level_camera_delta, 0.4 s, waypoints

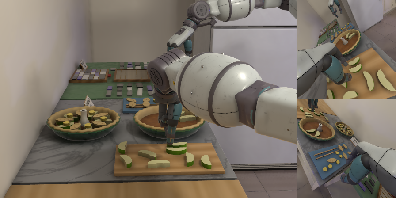R 129 369 1618, 0 100 0, -84 0 -54, 27, tips 21 25 153, 22 91 155, 9 55 93. L 59 438 1032, -1 100 0, 9 0 -100, 17, tips 21 -32 153, 23 -84 155, 8 -54 93. Camera 513, 0 30 95, 100 0 0

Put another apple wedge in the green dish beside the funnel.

R500501500500500500499t500500500i500500500m500500500 L473512421499507499499t500500500i500500500m500500500
